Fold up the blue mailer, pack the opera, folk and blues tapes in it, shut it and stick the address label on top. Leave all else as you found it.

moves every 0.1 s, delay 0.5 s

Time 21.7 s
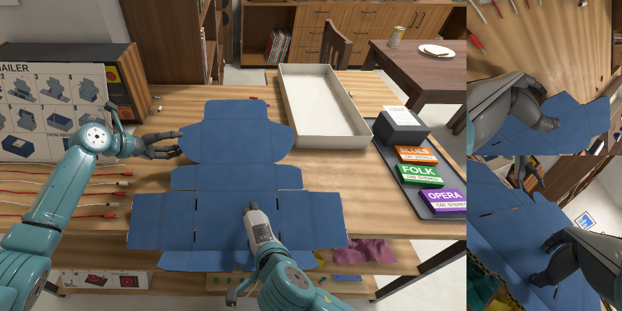C546 R511637315501591541484460590060t514510624i521585626m504585625e579615238 L462615372593508536519406471060t515491625i521416625m504415626e414597275 E500546

R501507504484501500500 Li500501500
R501508504484500500500i499500499 L500498501m500503499
R501509502486500500500t501501500 L501486499504502502500
R501511501489500499500t499501500m500503501 L501472495510504503500i500502501
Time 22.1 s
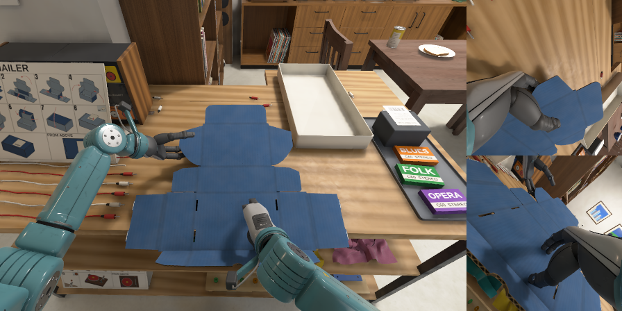C546 R511637316500597523484477596060t515509624i522584626m504584625e576614243 L469615371593508536520406471061t515491625i521415625m504415626e418598275 E500546

R501511499493500499500i500501500 L503468483516508505500i500501500m500505499
Rt498501500m500504502 L504471470520511507500
Rt497500500m500505502 L506478463524512508500m500506499
R501511498i500502501 L508486459526512508500i500499500
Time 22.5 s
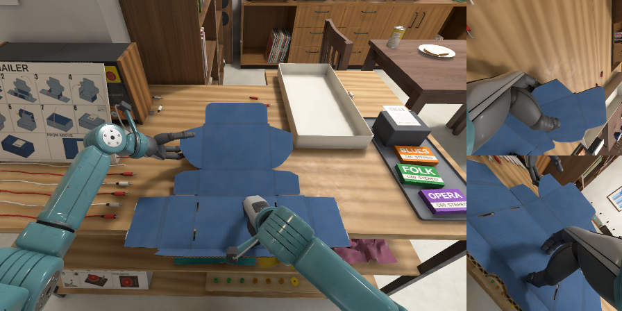C546 R511637317499600501484499599060t519509624i521584625m504584625e572613251 L469613371593509535520407469062t515491625i521415625m504413625e417598275 E500546

L510494457527512509500m500505500e481512460
Rm500506502 L511500457528511510500e481509459
L510509461529513511500
Rm501506502 L508517467529515513500
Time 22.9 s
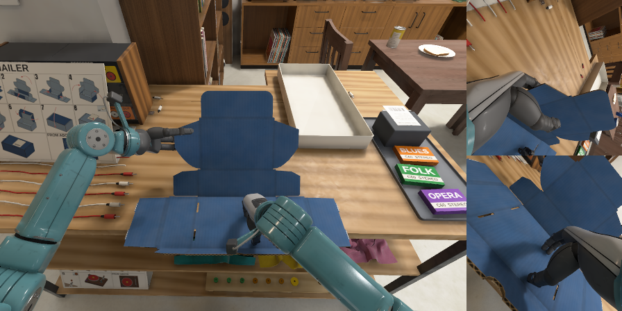C546 R511637317499600498485501599059t517509624i521583625m504583624e571613252 L470601359597509524523423440060t515491625i521416625m504414625e410602266 E500546

L506524475527514514500
Ri501503501m501506503 L505529482525512514500
Rm501507503 L505533492516506511500m499501501
L504535500506498508500
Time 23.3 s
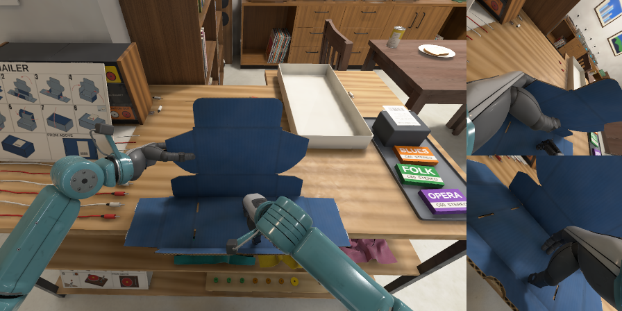C546 R511637317499600499485501599059t515509624i521584625m504583625e571613252 L474600340598517512518459411059t515491625i521416625m504417625e402606250 E500546

L505534504506495509500
L505532506511495511500
Rm500508502 L503528508519497514500m500501500
Ri500504500 L502525508526498517500
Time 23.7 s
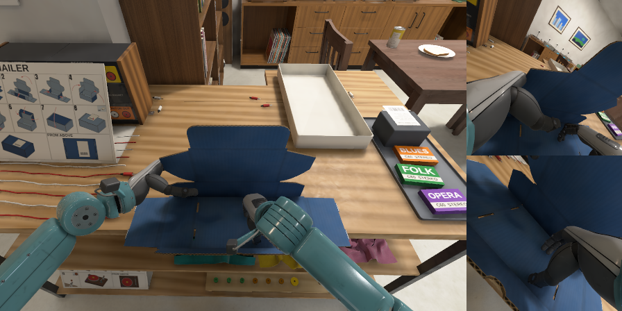C546 R511637317499600499485501599059t515509624i521583626m504583625e571613252 L476610332595531506508494400059t515491625i521416625m504417625e397604243 E500546

L501521511528499518500m500499499
L500519513524499516500m500498499
Rm500508502 L500516510515499510500i501501500
L500515504
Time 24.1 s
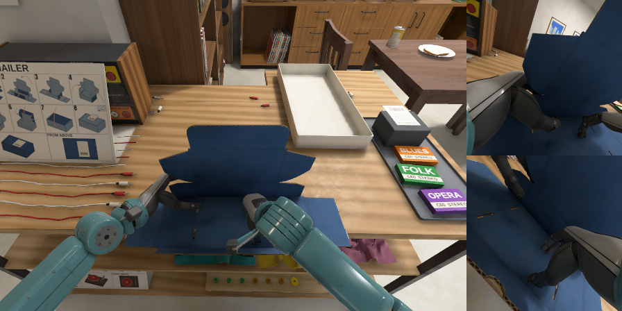C546 R511637317499600499485501599059t515509624i521583626m504583625e571613252 L477625334588544519513516402059t515491625i521415625m504417626e402608239 E500546

Ri501504499m500509502 L501513501500500501500
Ri501504499 Lm500501501
Rm501508502 Lt497501500i499503501m500502501
Ri500501500 Lt496502500
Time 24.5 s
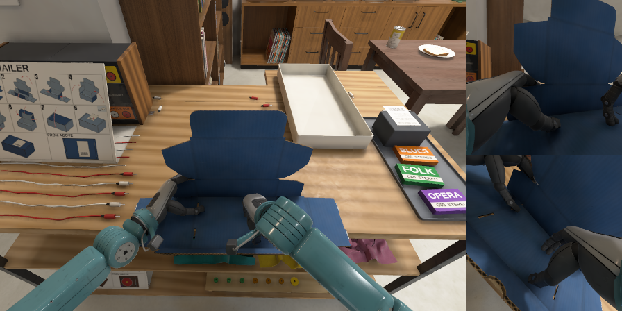C546 R511637317499600499485501599059t515509624i521584626m504583625e571613252 L477632339578551536508549413061t515491625i521415625m504415625e402608242 E500546

Ri499498500m501509502 Lt495502500i499504501
Ri499497500 Lt494502500m501502500
R502508498i499496501m500509503 Li498506500
R507491496497494500500 Lt493502500m500502500
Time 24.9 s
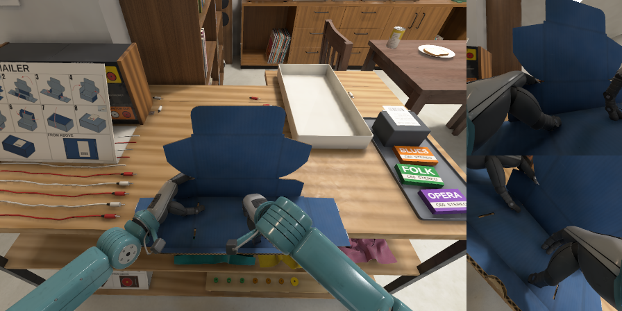C546 R511637317499600499485501599061t515509624i522587625m504584625e571613253 L476633339577552538507552415061t518489625i522414625m504414625e402607243 E500546

R513473493500487501500i500496501e523493507 Lt493502499i498506500
R522462489505477504500i500499500m500499500e543487502 Lt492502499
R528463481508468505500m500494498e562480490 Li499505500m500501499
R533470475510464506500i500501499m500493498 Lt491502499
R536478471510463506500 Li499505500
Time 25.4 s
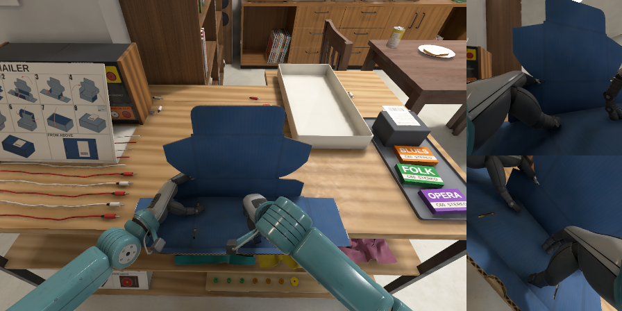C546 R512637316499600498484502599062t515509624i521585625m504587626e572613253 L477633339577552538507552415060t518490625i522414626m505415626e402607243 E500546

R538492466510465506500i500501500 Lt491503499
R535505467509468505500m500499500
R522521482506479502500 Lt491503500
R507531500502488498500 Lt491503500m499500501
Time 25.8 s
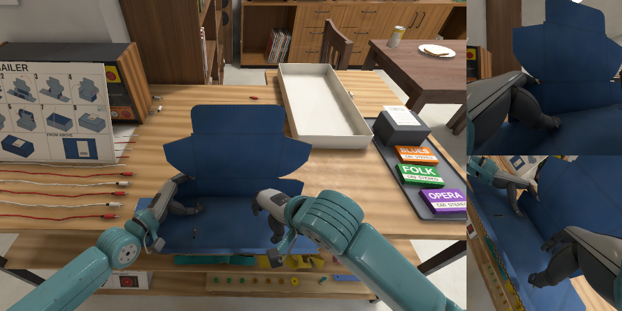C546 R521622310494600507449491585062t515509624i521583626m504588626e597604248 L477633339577551538507552415059t517490624i521416625m504416625e402607243 E500546

R496522508501483490500 Lt490503500
R491506510503473483500
R489498510504468480500 Lt490504499
R488496510505467480500 Li500503501
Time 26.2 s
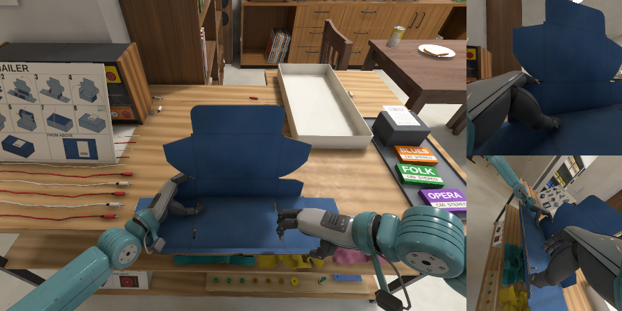C546 R536621297482597515416477549061t515509624i521584626m504585626e622583235 L476633339577551538508552415058t516490624i521416625m504416625e402607243 E500546

R486495510507467481500 Lt490505499
R482495509508469484500 Lt489505499
R474495507506480490500t499502500
R467496506502494497500
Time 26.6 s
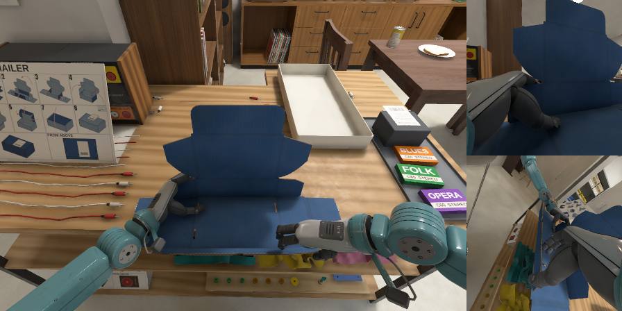C546 R534628299494599515402491520061t515509624i521584626m504585626e616587249 L477633339577551538508552415058t516489625i521416625m504415626e402607243 E500546

R465498506497508503500 Lm501501500
R466498505494517508500
R471498501495517509500t499503500 Li499505500
R479496499497512506500 Lt488505498m500501499
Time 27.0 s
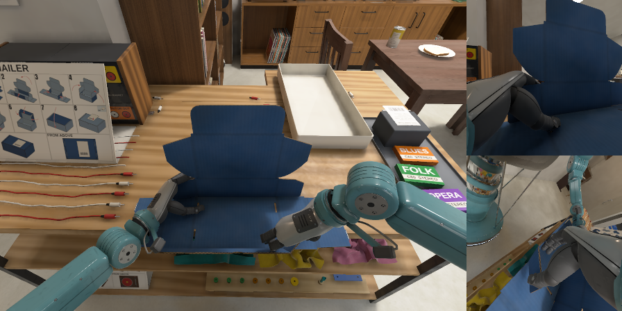C546 R529626303509596525404515478061t516508624i521584626m504585626e607588263 L477633339577551538508552415059t516490625i521415626m504416626e402607243 E500546

R494482503499504502500t500503500 Lt488506498m500500499
R510470512503496500500
R529478525512487503500e524485497 Li499504500
R544494535520479507500t501500500
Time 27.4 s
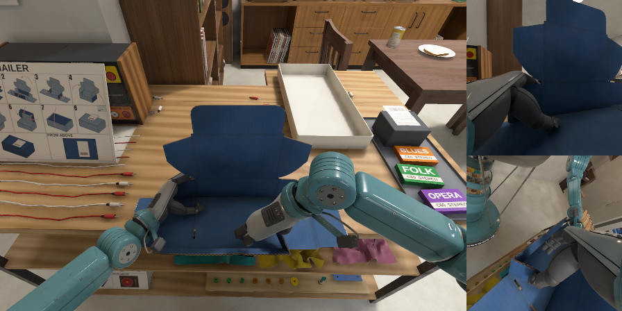C546 R515624305509597522402513484061t515508624i521584626m504585626e595592271 L477633339577551538508552415059t516490625i521415626m504416626e402607243 E500546

R553503540524476509500t501499500
R553507542524477508500 Lt488506499i499503500
R548514543518484506500t500499500 Lm499500501
R540521542510491503500
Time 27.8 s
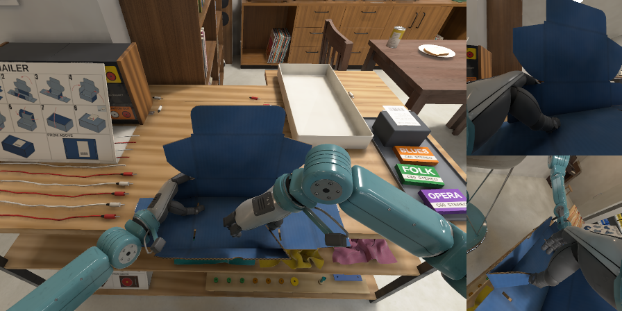C546 R513615309504597524401507488059t514511624i521584626m504585626e597590272 L477633339577551538508552415059t516490624i521416626m504416625e402607243 E500546

R520526536
R499526528501500499500 Lt488506499
R484519514500508498500 Li500502500
R477511501498517498500 Lt487507499
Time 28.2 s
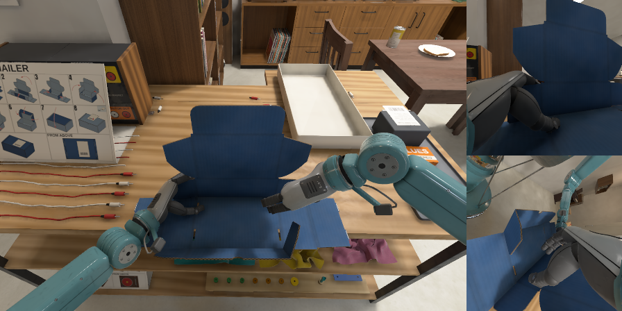C546 R534616326481583552409505459059t515510624i521584626m504585626e611584262 L477633339577551538508552415059t515490624i521417625m504416625e402607243 E500546

R479504493496527497500
R483500490495535497500e493514492 Lt487507498m501501500
R484498491493537499500e484519494
R482498492490536501500 Lt487508498
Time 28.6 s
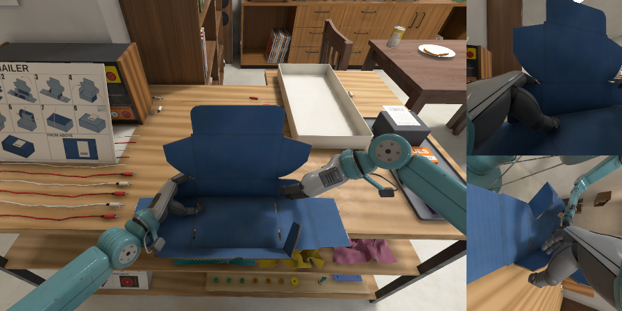C546 R541625339477580555411505455060t515510624i521584626m504585626e607587265 L477633339577551538508552415059t516490624i521417625m504415626e402607243 E500546

R477498493490529501500 Lt487508498i500502500
R471499493493519501500t501503501 Lt487508498
R467500493500501499500
R465501494506485498500t501504500 Lm500501499
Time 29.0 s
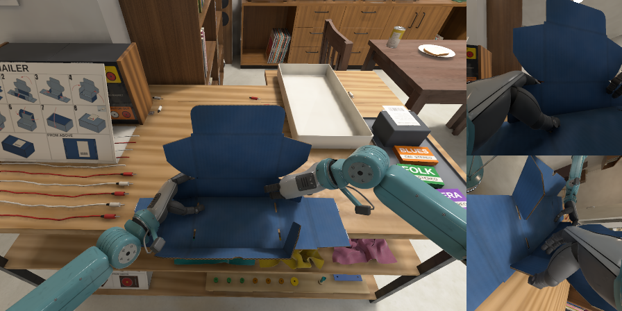C546 R534628338502584555401508490062t515508624i521584626m505584625e603591264 L477633339577551538508551415059t515489625i521416625m504415626e402607243 E500546

R467502498508478499500 Lt487509498i500501501
R471501501508477500500
R482495501505482500500 Lm499501500
R493488498502491500500
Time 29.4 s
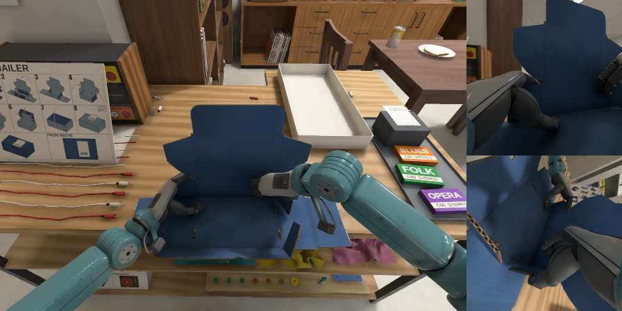C546 R524627333520590539405508531061t515508625i521584626m504584626e590599266 L477633339577551538508551415059t515490624i521416625m505415626e402607243 E500546

R504479489499503500500 Li499504500
R510474482497512500500t499501500
R508482487497511500500t499500500 Lt487508498m500500501
Rt499499500 Lt487507498
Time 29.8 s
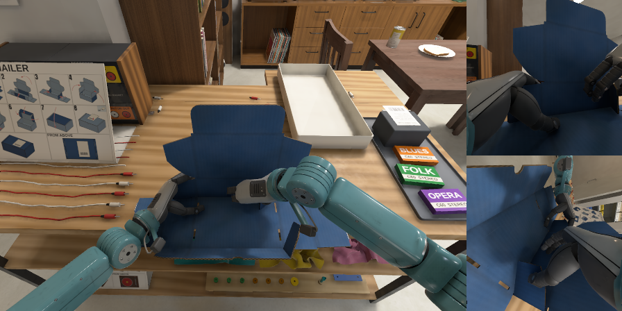C546 R510627333508584553400508502059t516510624i521584626m504584626e587598270 L477633339577551538508551415060t515490624i521414626m505416625e402607243 E500546

Rt500498500 Li500504500
Lt487506498
Rt500499500
Lt487505498
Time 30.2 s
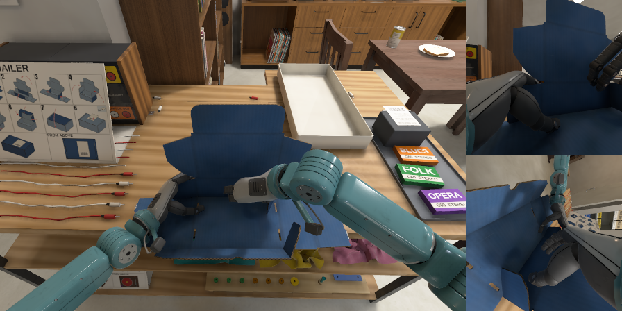C546 R511619328510585552400508505058t516511624i521584626m504584626e588597270 L477633339577551538508551415060t515490624i521415626m504416625e402607243 E500546

Lt488505498
R500501502 Lt488504498
Lm501500499
Lt489503499
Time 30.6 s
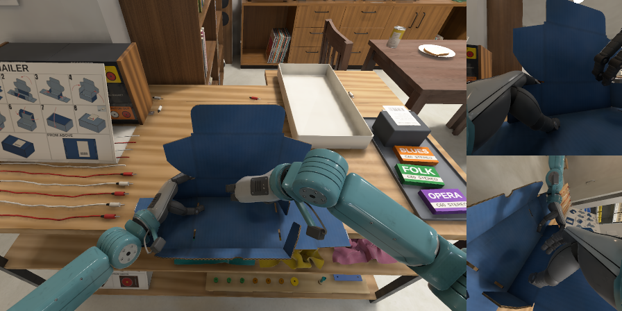C546 R512617327512585551401509509060t515510624i521584626m504584626e588597270 L477633339577551538508551415059t515491624i521416625m504416626e402608243 E500546

Lt489502499
Lt489501499
R506500500496507504500t500495500i500505500m500505500
R519498498491519512500 L501511500498500501500m500500501
R528497496487527518500 L501511500497500501500t490503499
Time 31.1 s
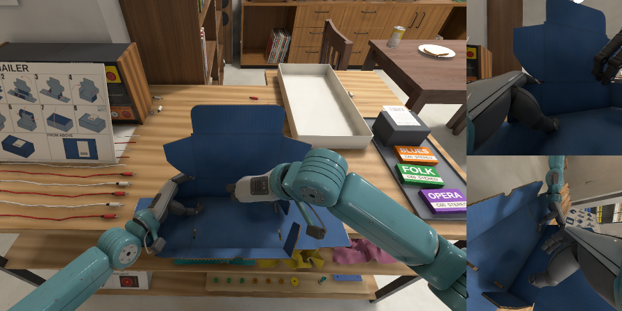C546 R512617327512585551401509509060t515510624i521584626m504584626e588597270 L477633339577551538508552415059t515490623i521416625m505416625e402608243 E500546

R531497496486530520500 L501511500496500501500
R531498496485531520500t500499500 L501512501496500501500
R531498496485530520500 L501512500496501501500t492503500m499502500
R531499496485530519500 L501512500t492503500
R531500495486530519500e504510468
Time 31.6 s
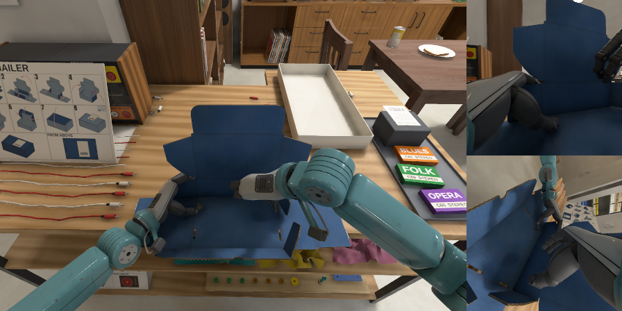C546 R517617326510591541404498527068t515506624i521588626m504589626e592599264 L477633339577551538508551414058t514488623i521416625m505415625e402608243 E500546

R530502492486531519500 Lt493504500i499503501
R528505490485531519500
R526507489485530519500
R526508488486530520500 Lt493505499i498505500
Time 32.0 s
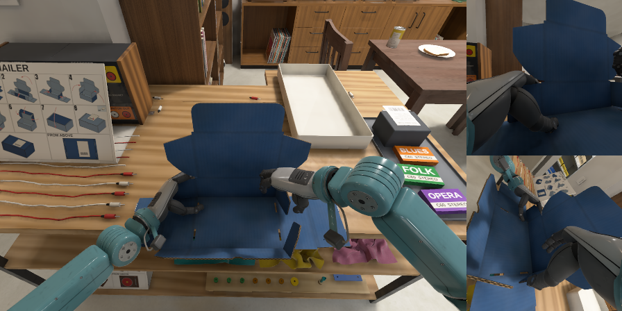C546 R529616323496598521425483564070t515505624i521589626m504589626e597602254 L477633340577553536508549413058t513488623i522416625m505415626e402608243 E500546

R525508487486530520500 Lt493505500
R525509487485530519500 Lt494506500i498506500
R525509487485530519500 Lm500501499
R525510486485530519500 Li499505500
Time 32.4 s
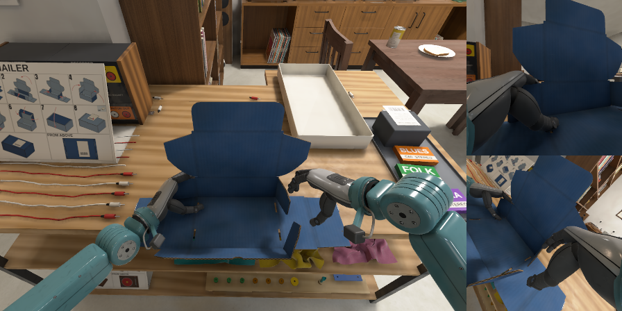C546 R542616318470595506474486595070t515504624i521589626m504589626e597607235 L477633340577553536507548413058t514488624i522414626m504416626e402607243 E500546

R525510486485530519500
R525509486485530519500e474506477 Lt494507499m501500500
R525514484486528518500e474505477 Lm501499500
R527522482488525516500 Lt495508499
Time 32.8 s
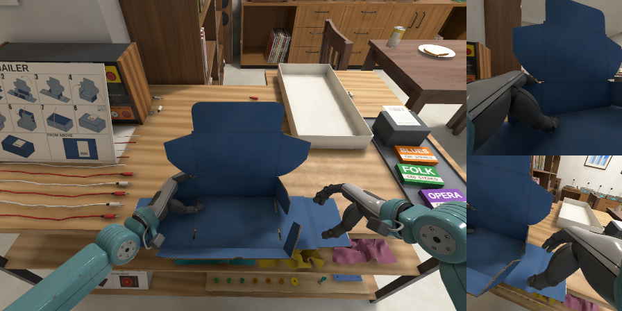C546 R552619312445583506520506598070t515504624i521589626m504589626e592610220 L477633340577553535507548413058t514488624i521415625m504416626e402607243 E500546

R521532485492518511500 Lt495508500
R508539492496508504500e497494479 Lm500500501
R493535499e502495487 Li500504500m499500501
R480521504e501498495
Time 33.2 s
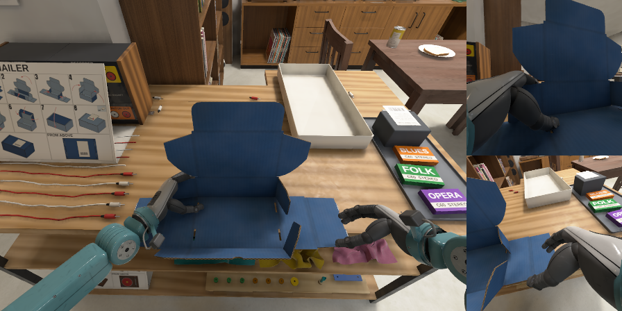C546 R561622306429568517551533579070t515504624i521589626m504589626e584612212 L476633340577553535507548413057t514488624i521416625m504417625e402607244 E500546

R476499504506494497500e508496496 Lt495509499
R483476501514484491500e520490492
R490466498520477488500 L503512498498499500500i499503501
R490468497523473487500 Lt495510500
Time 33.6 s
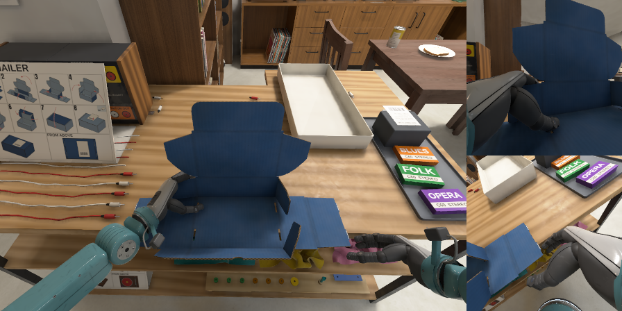C546 R569636300424559529562552558070t515504624i521589626m504589626e578611201 L477633340577553535507548413058t515489624i521416625m505415625e402607244 E500546

R485474497524472486500
R477477499525473486500i501500500
R468483500523475487500 Lt495510499i498504500
R461491501518479489500
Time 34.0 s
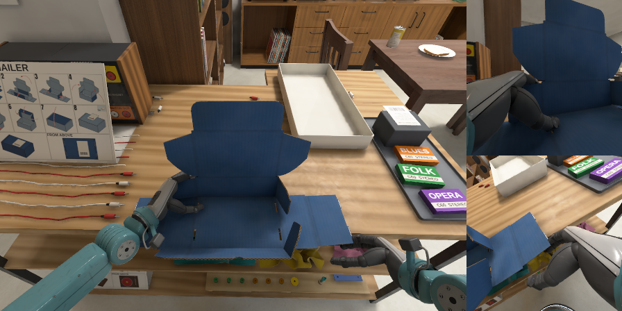C546 R561633301426562525556537574070t515504624i521589626m504589626e585607197 L476633340577553535507548413058t515489624i522417625m504415626e402607243 E500546

R460500502516487490500i501499500 L503512497500500500500
R466508503517496490500 L502511497502500500500
R472509502514508491500i501499500 L502511496503500500500t495510499
R477506501506521493500e419513471 L502510496503500500500m500501499
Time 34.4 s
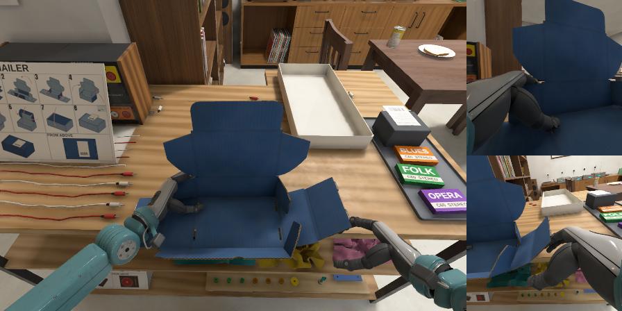C546 R553622299431570520524497597070t515504624i521590625m504589626e596601196 L476633340577553536507548413058t515489625i522415626m504415626e402608243 E500546

R481503503501527495500i500499500e412506477 L502510497503500500500
R486498515501519495500e439507500 L502510498i500504500
R490493524503508492500e477512522
R491491525506498486500e511514531 Lm500499501
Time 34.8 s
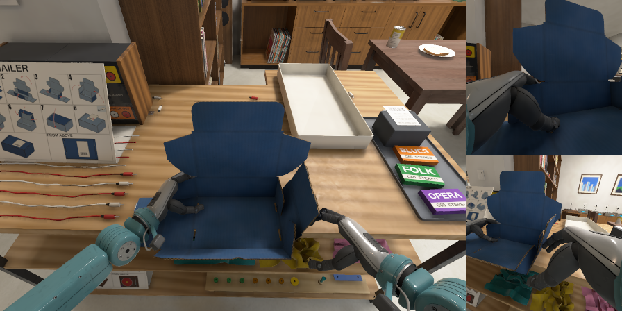C546 R538623300440575529508470595070t515504624i521589625m504589626e582606194 L476633339577552537507551414059t516489624i521416626m504415626e401607243 E500546

R489490519508489483500e536512533
R485492511508478482500i502501500e559507538 L502509498499500501500t493511499
R482495505505469483500i503503500e573499549 Lt492512499i501503500
R479503504496466484500i506504501e573492566
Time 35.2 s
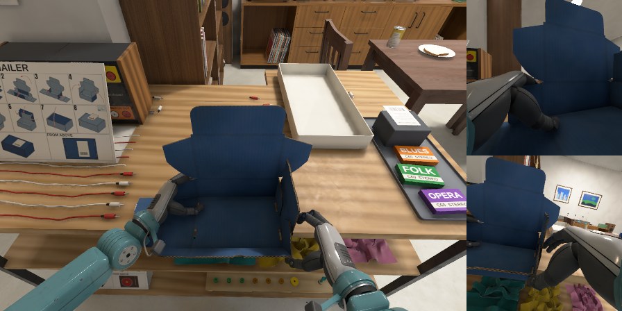C546 R531622305458577548532463587070t515504624i521588625m504589626e558610193 L477633339577550540507555417057t516488624i521416625m504417625e402607244 E500546

R482512506486470481500t500503501 Lt494511499i502504500
R490519507478482477500i505500501 Li502503500
R494521507475496475500t500503500i502499500m500499500
R495521506477510477500t500504500i500498500 Lt494510499
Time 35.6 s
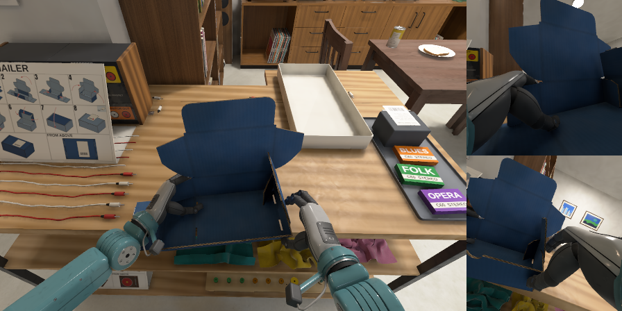C546 R529619312470581550503449586069t515503624i515586625m504589626e579613208 L475633340577549540509555417055t517486623i519416625m504415626e400607243 E500546

R498517506482520480500t500511500i498493500m500495500 Lt494509499i501502501
R502513504486524484500t501518499i498489500m500492500e459503529 Li501501501
R505510503489523488500t501513499i499492500m499494500e472498524 Lt493508499
R505506503493514493500t501508500m499494500 Lt493507499
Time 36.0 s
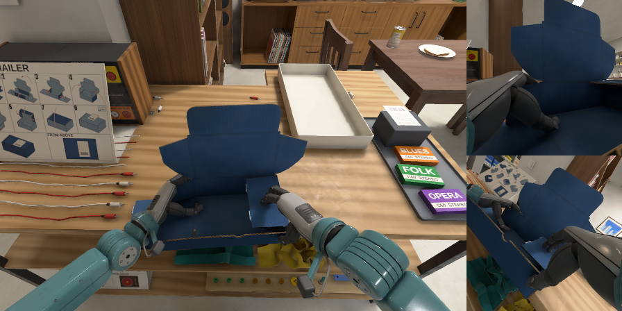C546 R522622313478594526464468587072t515504625i522591626m504591625e591611232 L476633339577549540508555417056t516488623i521417625m504415626e401607243 E500546

R503503503497505498500t501501500i500502500m499497500 Lt493506499
Rt501498500i500504500m499498500 Lt493505499i499503500
R502501501500501500500t501498500i500504500m499499500
Rt501497500i500504500
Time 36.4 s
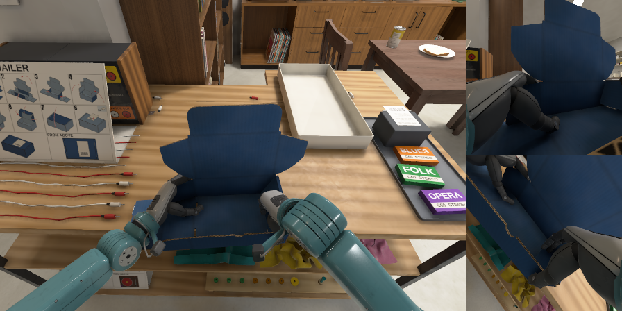C546 R522629314509600499482503598062t515510625i521584626m505589625e574613250 L476633339577549540508555417057t516488623i522416625m504415626e402607243 E500546

Rt501501500i500499500m499496500 Lt492505499
R502502501501499501500m498497500
R501504501505494503500t500499500i500500499m498499500
R500505501508488505500t500495500i500504500m499503500
